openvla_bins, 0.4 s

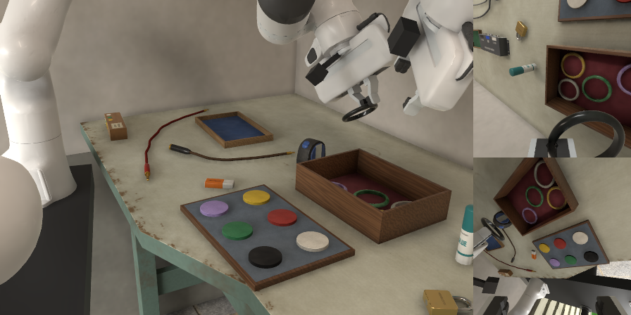R 237 -104 665, -25 65 72, -10 72 -69, 80. L 238 -104 866, 34 93 -14, -43 29 85, 7. Camera 1248, -1 -92 -39

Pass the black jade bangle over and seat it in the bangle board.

135 115 146 141 153 174 255 118 106 103 79 140 98 0
